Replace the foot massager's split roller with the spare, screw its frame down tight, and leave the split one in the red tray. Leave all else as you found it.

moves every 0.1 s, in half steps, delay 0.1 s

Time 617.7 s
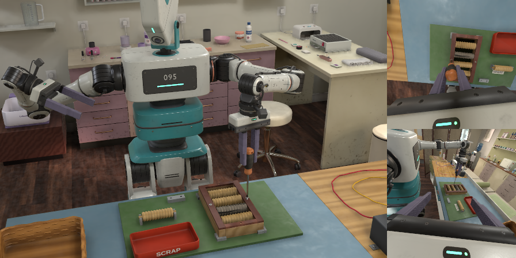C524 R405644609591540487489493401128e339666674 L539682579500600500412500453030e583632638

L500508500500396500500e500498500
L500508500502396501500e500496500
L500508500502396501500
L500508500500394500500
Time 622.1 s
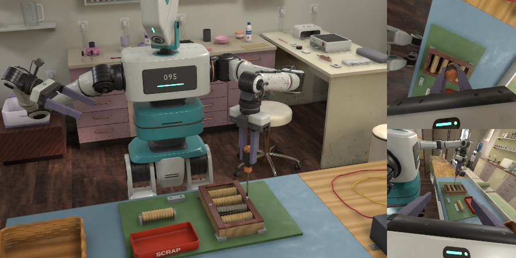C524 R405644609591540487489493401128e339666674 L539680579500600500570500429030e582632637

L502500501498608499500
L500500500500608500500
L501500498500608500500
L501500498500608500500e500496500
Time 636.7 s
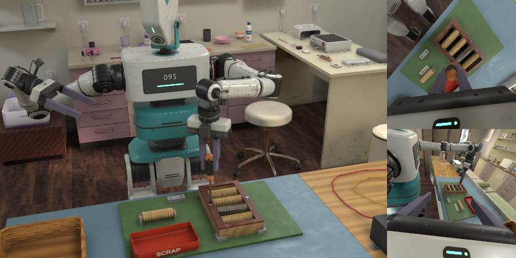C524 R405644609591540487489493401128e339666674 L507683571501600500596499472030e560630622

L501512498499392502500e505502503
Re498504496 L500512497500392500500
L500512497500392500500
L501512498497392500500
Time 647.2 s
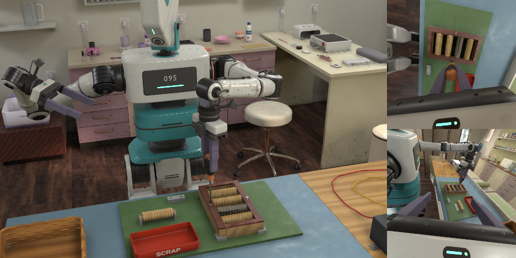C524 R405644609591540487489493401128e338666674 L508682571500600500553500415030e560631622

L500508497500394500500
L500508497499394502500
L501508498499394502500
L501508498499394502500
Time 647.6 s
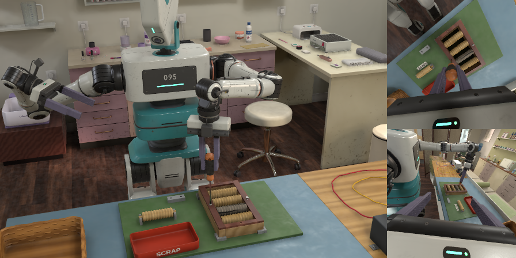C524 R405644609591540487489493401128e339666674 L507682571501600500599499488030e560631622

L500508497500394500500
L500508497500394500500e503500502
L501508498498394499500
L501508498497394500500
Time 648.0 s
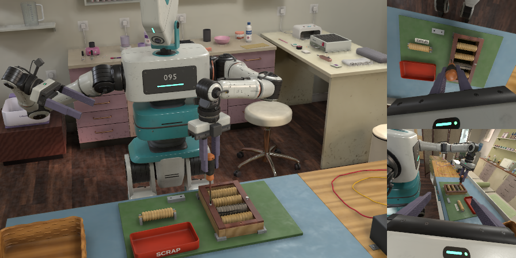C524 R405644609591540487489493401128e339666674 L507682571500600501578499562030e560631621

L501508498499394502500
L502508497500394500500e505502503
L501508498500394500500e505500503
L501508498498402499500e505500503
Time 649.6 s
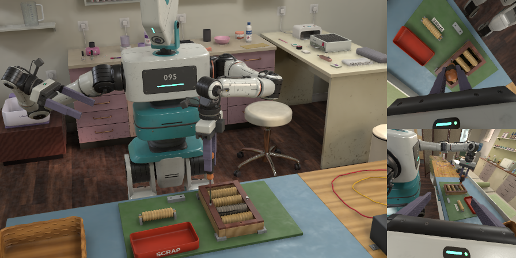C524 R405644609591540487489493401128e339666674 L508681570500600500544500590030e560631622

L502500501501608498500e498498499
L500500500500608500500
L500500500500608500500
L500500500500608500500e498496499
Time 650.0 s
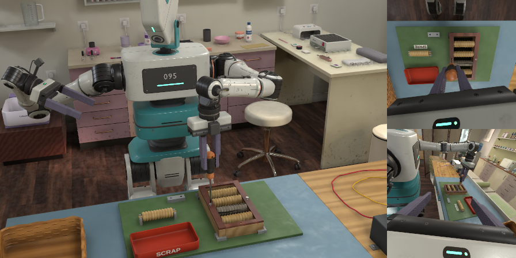C524 R405644609591540487489493401128e339665675 L508681571500600500596500528030e560631622

L500500500500608500500
L500500500500608500500
L500500500500608500500
L500500500500608500500e498496499
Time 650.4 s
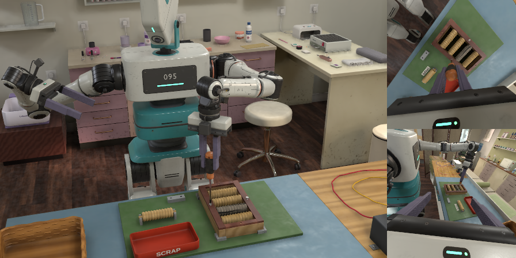C524 R405644609591540487489493401128e339666674 L508681571500600500585500448030e560631622

L500500500500608500500
L502500501498608499500
L502500501498608499500
L500500500500608500500e498496499
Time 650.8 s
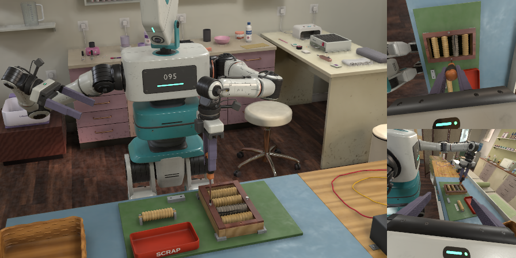C524 R405644609591540487489493401128e339666674 L508681571500600500519500402030e560631622

L500500500500608500500
L500500500500608500500
L500500500500608500500
L500502500500604500500
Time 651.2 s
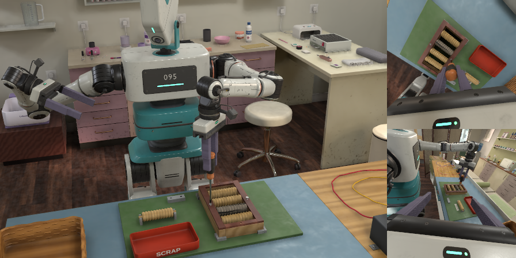C524 R405644609591540487489493401128e339666674 L508681571500600500440500420030e560631622

L500508500500576500500e502500501
L500516500500536500500e503498502
L501512498500476500500e503502502
L500508500500424500500
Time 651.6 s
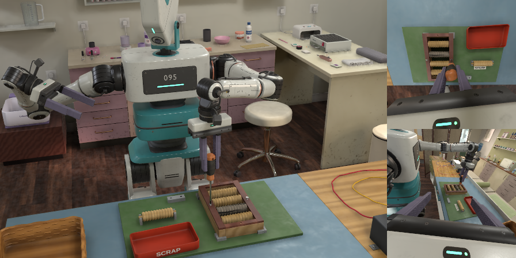C524 R405644609591540487489493401128e338666674 L508682571500600500407500464030e560631622

L500508500500400500500
L500508500500394500500
L500508500500394500500
L500508500500394500500e501502498
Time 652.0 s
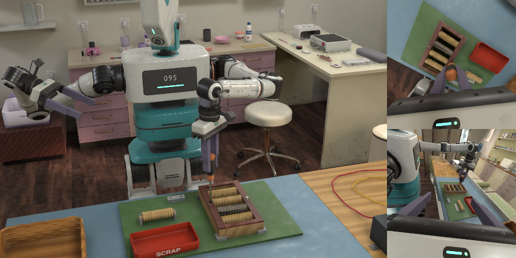C524 R405644609591540487489493401128e338666674 L508682571500600500449500414030e560632622

Re502496504 L498508499500394500500e502500501
L500508500500394500500e500502500
L498508499500396500500e500506500
L500508497499396502500e502504501
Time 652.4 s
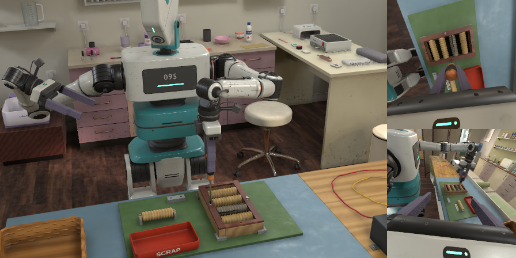C524 R405644609591540487489493401128e339666674 L508682571501600500526500403030e560632622

Re498502499 L501508498499394502500e503504500
L500508497499394502500e501506498
Re502496504 L500508497499396502500e502504501
L500508497499396502500e502508501
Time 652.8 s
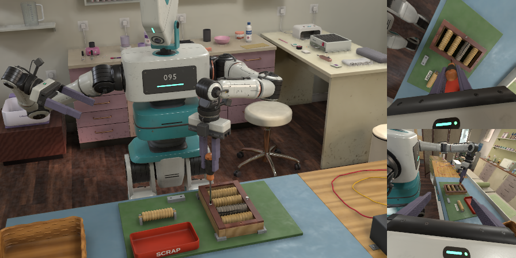C524 R405643609591540487489493401128e339665675 L508682571501600500587500451030e560632621

L500508497499394502500e503508502
Re500498500 L500508497500394500500e502502501
L501508498499394502500e504504501
L501508498497394500500e506504502
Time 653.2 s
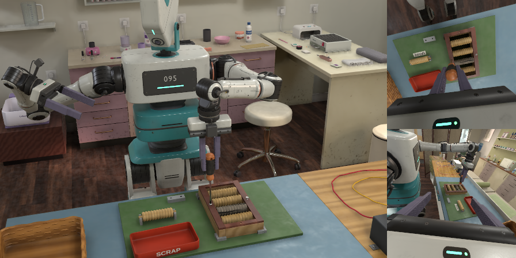C524 R405643609591540487489493401128e338666674 L507682571500600501596499527030e560632621

L501508498500396500500e503506502
L500508497500396500500e502506501
L501508498500394500500e502506501
Re502498501 L501508498498394499500e504506501
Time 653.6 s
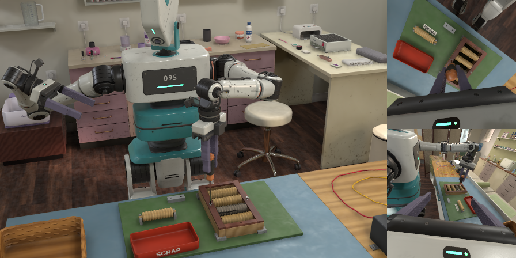C524 R405644609591540487489493401128e338666674 L508682571500600501548499588030e560632621

L501508498498394499500e505506503
Re502496504 L501508498500402500500
L501508498500440500500e505506503
Re502496504 L503508500498478499500
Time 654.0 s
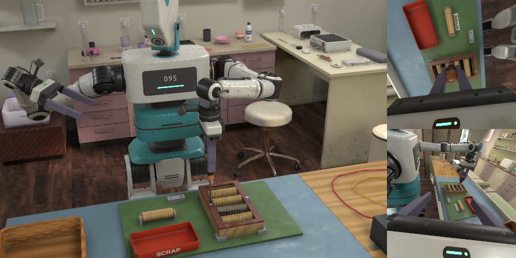C524 R405644609591540487489493401128e338666674 L508682571500600501473500596030e560632621

Le501512498
Re500496503 L501508498
L501508498500500500500e500502500
hold
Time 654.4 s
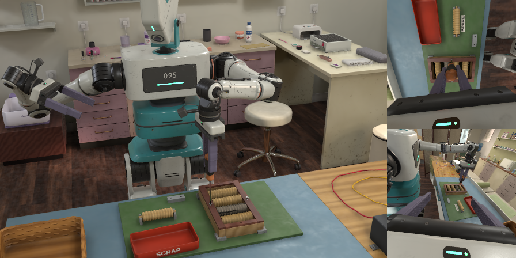C524 R405644609591540487489493401128e339665675 L508682571500600500464500593030e560633621

hold
L501500498498506499500
L501492498500520500500e502482501
Re500502497 L501490498500554500500e503474502
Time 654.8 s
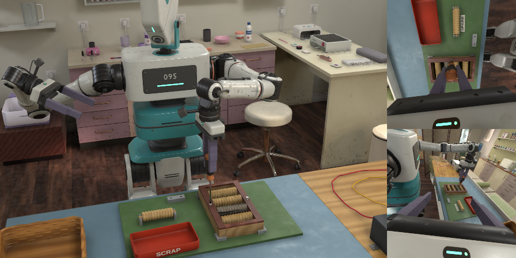C524 R405644609591540487489493401128e339666674 L508682571500600500466500594030e560632621

L500492500498590499500e504486505
L499498502500604500500e500498500
L499498502500608500500
L500500500500608500500
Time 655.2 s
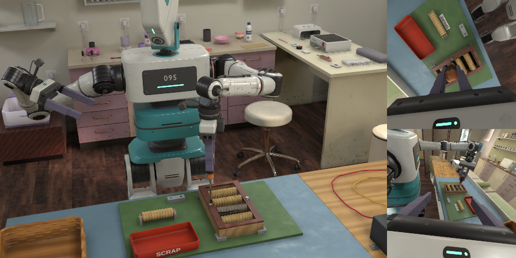C524 R405643609591540487489493401128e338666674 L508681571500600500524500597030e560629622

L500502500500608500500
L498500499500608500500
L500500500500608500500e497498498
L499500502501608498500
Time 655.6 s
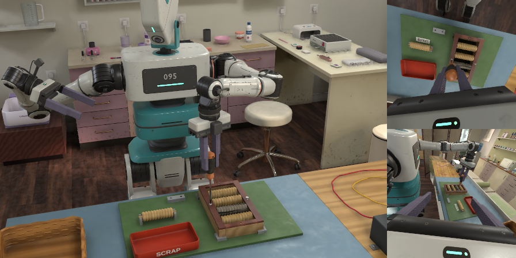C524 R405644609591540487489493401128e339666674 L508681571500600500588500547030e560630622

L499498502500608500500
L500498500500608500500e500498500
L502500501500608500500
L500500500500608500500
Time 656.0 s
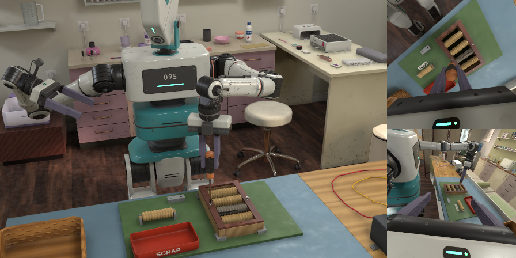C524 R405644609591540487489493401128e339666674 L507681571500600500597500476030e560630622

L500500500500608500500e498500499
L500500500500608500500
L500500500498608499500
L500500500498608499500e500498500
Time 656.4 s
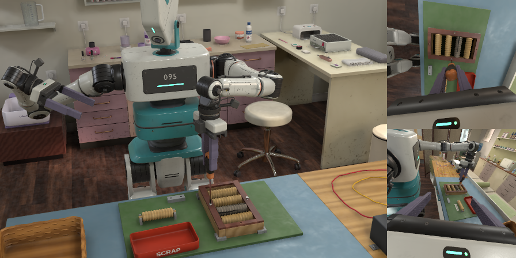C524 R405644609591540487489493401128e339666674 L508681571500600500539500408030e560630622

L502500501500608500500
L502500501500608500500
L500500500500608500500e502496501
L501500498500608500500
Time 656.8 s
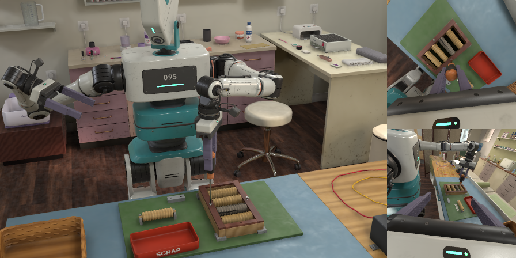C524 R405644609591540487489493401128e339666674 L508681571500600500458500409030e560631622

L501500498500602500500
L500510500500576500500
L500516500500538500500
L500512500500476500500
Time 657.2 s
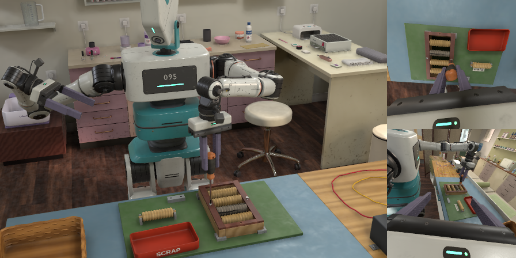C524 R405644609591540487489493401128e339666674 L508681571500600500408500460030e560631622

L500508500500422500500e502498501
L500508500500400500500
L500508500500396500500
L500508500500394500500
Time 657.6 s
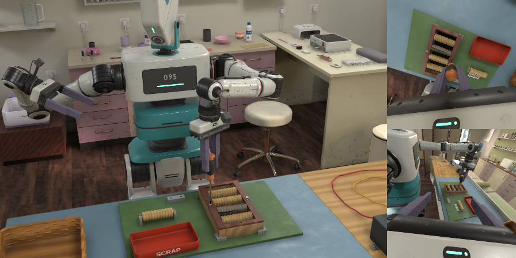C524 R405644609591540487489493401128e339666674 L508682571500600500433500426030e561631622

L500508500500394500500
L498508499500394500500e498500499
L498508499500394500500e498498499
L501508498499394502500e503500502
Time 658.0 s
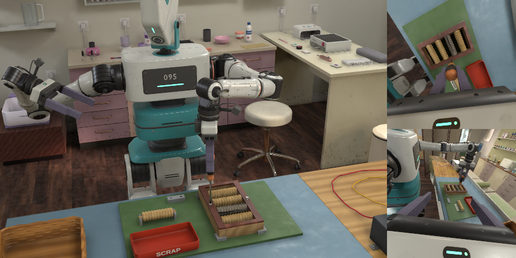C524 R405643609591540487489493401128e339666674 L508682571501600500506500400030e560631622

Re500502497 L501508498499394502500
L500508497502394501500
L500508497500394500500
L498508499500394500500
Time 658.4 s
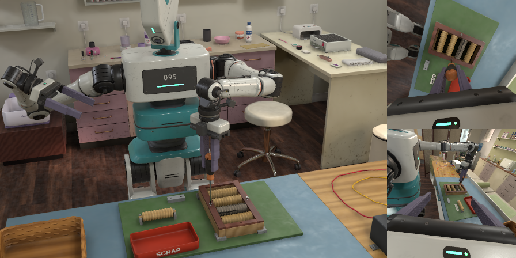C524 R405643609591540487489493401128e339666674 L508682571500600500576500434030e560630622

L498508499499396502500
L501508498499396502500
L501508498499394502500
L500508497500394500500
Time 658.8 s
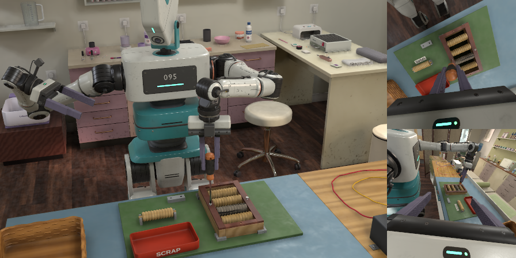C524 R405644609591540487489493401128e339666674 L508682571500600500600500507030e560631622

L500508497500394500500
L501508498500394500500e505498503
L501508498497396500500
L501508498498396499500
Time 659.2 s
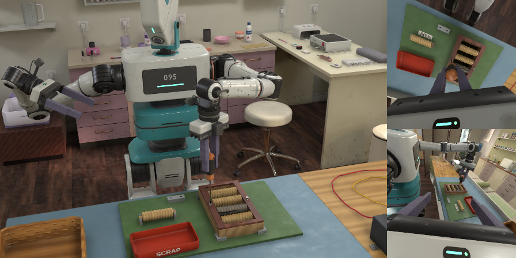C524 R405644609591540487489493401128e338666674 L508682571500600501564499577030e560631622

L501508498500394500500
L501508498500394500500
L501508498500402500500
L501508498500438500500
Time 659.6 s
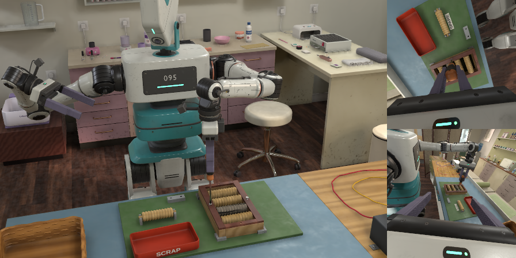C524 R405644609591540487489493401128e338666674 L508682571500600500491500600030e560631622

hold
hold
L500508500498498499500
hold
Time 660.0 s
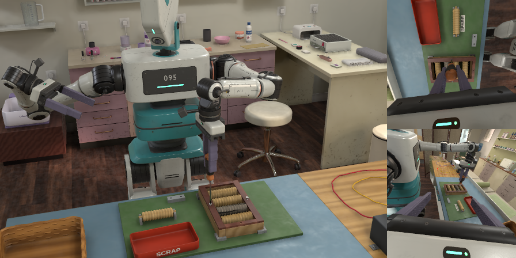C524 R405644609591540487489493401128e338666674 L508682571500600501465499594030e560631622

hold
L501500498500506500500e505490503
L501492498500518500500e502486501
L501490498500554500500
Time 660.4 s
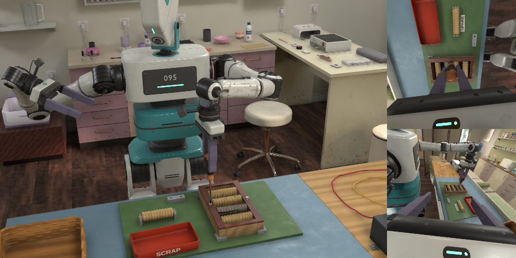C524 R405644609591540487489493401128e338666674 L508682571500600500467500594030e560630622

L500494500500590500500
L499498502500604500500
L499500502500608500500
L500500500500608500500e500496500
